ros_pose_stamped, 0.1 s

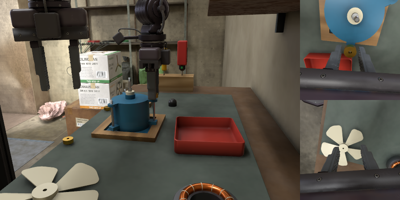R 410 -236 1045, 0 0 -100, 92 38 0, 42. L 525 4 966, 0 0 -100, -3 100 0, 33. Base. Camera 656 -604 1131, -22 93 -29, 98 22 -3
right_pose: {position: {x: 0.4100, y: -0.2359, z: 1.0446}, orientation: {x: 0.556, y: 0.831, z: 0.002, w: 0.001}}
right_gripper: {position: 0.0423}
left_pose: {position: {x: 0.5249, y: 0.0037, z: 0.9662}, orientation: {x: 0.013, y: -1.000, z: 0.001, w: 0.001}}
left_gripper: {position: 0.0331}
base: {forward: 0.0000, left: 0.0000, turn_left: 0.000}

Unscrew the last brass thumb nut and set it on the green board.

right_pose: {position: {x: 0.4101, y: -0.2361, z: 1.0445}, orientation: {x: 0.556, y: 0.831, z: 0.002, w: 0.001}}
left_pose: {position: {x: 0.5248, y: 0.0038, z: 0.9663}, orientation: {x: -0.221, y: -0.975, z: 0.003, w: -0.001}}
base: {forward: 0.0001, left: 0.0000, turn_left: 0.000}
